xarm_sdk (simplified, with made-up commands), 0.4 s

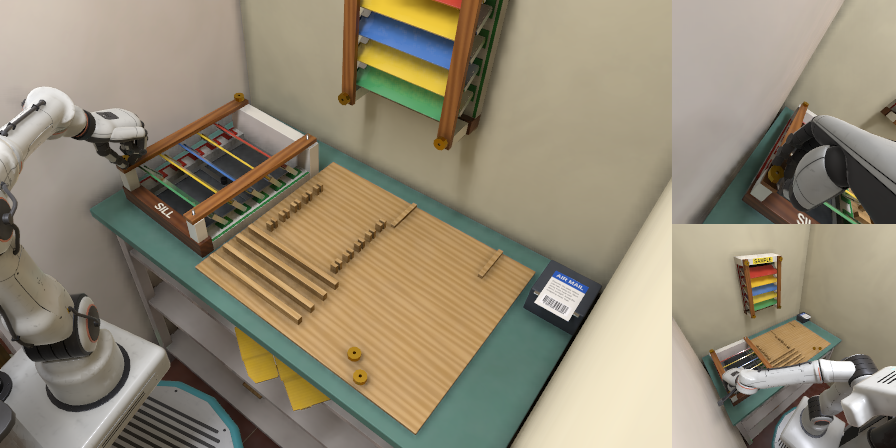R 500 209 147, 11 10 -99, 98 -19 9, 5, tips 12 55 174, 36 88 179, 8 74 173, -14 61 80, -31 59 73. Base. Camera -261 -710 1034, 64 28 -72, 42 -91 2
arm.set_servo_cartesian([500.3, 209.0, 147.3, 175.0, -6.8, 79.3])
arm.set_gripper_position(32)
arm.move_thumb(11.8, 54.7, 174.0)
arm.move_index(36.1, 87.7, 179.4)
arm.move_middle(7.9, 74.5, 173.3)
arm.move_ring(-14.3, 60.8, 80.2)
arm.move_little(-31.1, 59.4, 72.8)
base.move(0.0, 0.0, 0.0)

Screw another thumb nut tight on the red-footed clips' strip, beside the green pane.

arm.set_servo_cartesian([499.7, 210.3, 148.9, 175.1, -6.9, 79.3])
arm.set_gripper_position(257)
arm.move_thumb(23.6, 33.1, 176.9)
arm.move_index(34.1, 97.8, 178.4)
arm.move_middle(9.0, 96.8, 178.2)
arm.move_ring(-14.1, 56.9, 92.8)
arm.move_little(-29.8, 55.5, 83.4)
